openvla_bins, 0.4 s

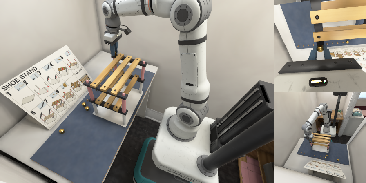R -133 -228 777, -7 66 74, -37 67 -64, 21. Base. Camera 1572, 6 -67 -74

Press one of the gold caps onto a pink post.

128 131 132 128 128 128 0 128 128 128
